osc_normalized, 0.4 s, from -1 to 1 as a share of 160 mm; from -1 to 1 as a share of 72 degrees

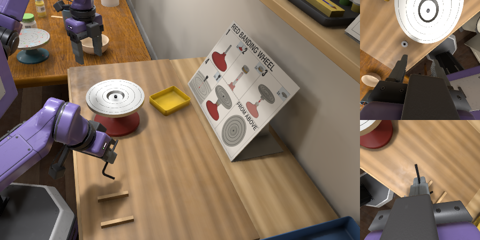R 524 -165 948, 32 37 -87, 91 -37 17, 4. L 396 156 1037, 0 1 -100, -58 -82 -1, 60. Camera 678 -677 1551, 2 75 -67, 100 5 8

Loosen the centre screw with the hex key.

[-0.007, 0.182, 0.172, 0.132, 0.099, -0.159, 1.00, 0.000, 0.000, 0.000, 0.000, 0.000, 0.000, -0.28]
